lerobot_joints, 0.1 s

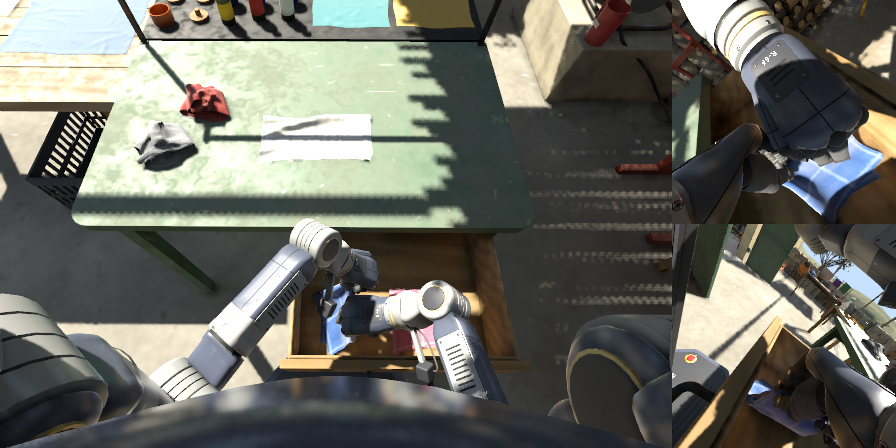R joints 0 -28 -7 99 45 -72 -99, 199 -34 741, 0 15 -99, 0 99 15, 0, tips 14 36 125, 21 50 126, 1 50 127, -12 47 121, -28 49 110. L joints -39 1 1 86 21 -73 -56, 292 -34 740, 0 21 -98, 1 98 21, 0, tips 15 -40 125, 21 -54 127, 5 -54 126, -13 -48 122, -27 -49 109. Torso joints 641. Base. Head 0 64. Camera 93 0 1481, 44 0 -90, 0 -100 0
{"right_j1.pos": 0.2, "right_j2.pos": -27.7, "right_j3.pos": -6.7, "right_j4.pos": 98.9, "right_j5.pos": 45.2, "right_j6.pos": -72.1, "right_j7.pos": -99.2, "right_grip.pos": 0, "right_thumb_x.pos": 14.2, "right_thumb_y.pos": 36.3, "right_thumb_z.pos": 124.7, "right_index_x.pos": 21.5, "right_index_y.pos": 50.0, "right_index_z.pos": 125.6, "right_middle_x.pos": 1.4, "right_middle_y.pos": 49.9, "right_middle_z.pos": 126.8, "right_ring_x.pos": -12.2, "right_ring_y.pos": 47.5, "right_ring_z.pos": 121.3, "right_little_x.pos": -27.7, "right_little_y.pos": 49.4, "right_little_z.pos": 109.6, "left_j1.pos": -38.7, "left_j2.pos": 1.4, "left_j3.pos": 0.9, "left_j4.pos": 85.8, "left_j5.pos": 20.7, "left_j6.pos": -72.7, "left_j7.pos": -56.2, "left_grip.pos": 0, "left_thumb_x.pos": 15.0, "left_thumb_y.pos": -40.5, "left_thumb_z.pos": 125.0, "left_index_x.pos": 21.2, "left_index_y.pos": -53.7, "left_index_z.pos": 126.6, "left_middle_x.pos": 4.8, "left_middle_y.pos": -54.0, "left_middle_z.pos": 126.4, "left_ring_x.pos": -12.9, "left_ring_y.pos": -47.5, "left_ring_z.pos": 121.8, "left_little_x.pos": -27.1, "left_little_y.pos": -48.9, "left_little_z.pos": 108.7, "t1.pos": 640.8, "forward.pos": 0.0, "left.pos": 0.0, "turn_left.pos": 0.0, "pan.pos": 0.0, "tilt.pos": 64.1}

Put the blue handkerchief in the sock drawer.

{"right_j1.pos": 0.3, "right_j2.pos": -27.7, "right_j3.pos": -5.0, "right_j4.pos": 98.3, "right_j5.pos": 46.5, "right_j6.pos": -73.1, "right_j7.pos": -101.1, "right_grip.pos": 0, "right_thumb_x.pos": 19.4, "right_thumb_y.pos": 73.0, "right_thumb_z.pos": 106.7, "right_index_x.pos": 18.6, "right_index_y.pos": 29.4, "right_index_z.pos": 115.6, "right_middle_x.pos": 5.4, "right_middle_y.pos": 37.1, "right_middle_z.pos": 120.1, "right_ring_x.pos": -12.1, "right_ring_y.pos": 47.3, "right_ring_z.pos": 121.3, "right_little_x.pos": -27.6, "right_little_y.pos": 49.9, "right_little_z.pos": 109.5, "left_j1.pos": -39.5, "left_j2.pos": 2.8, "left_j3.pos": 0.2, "left_j4.pos": 84.3, "left_j5.pos": 19.5, "left_j6.pos": -72.6, "left_j7.pos": -54.5, "left_grip.pos": 0, "left_thumb_x.pos": 20.2, "left_thumb_y.pos": -78.1, "left_thumb_z.pos": 105.2, "left_index_x.pos": 18.9, "left_index_y.pos": -29.5, "left_index_z.pos": 115.3, "left_middle_x.pos": 5.1, "left_middle_y.pos": -42.0, "left_middle_z.pos": 120.4, "left_ring_x.pos": -12.9, "left_ring_y.pos": -47.6, "left_ring_z.pos": 121.7, "left_little_x.pos": -27.1, "left_little_y.pos": -49.4, "left_little_z.pos": 109.2, "t1.pos": 640.8, "forward.pos": 0.0, "left.pos": 0.0, "turn_left.pos": 0.0, "pan.pos": 0.0, "tilt.pos": 64.0}
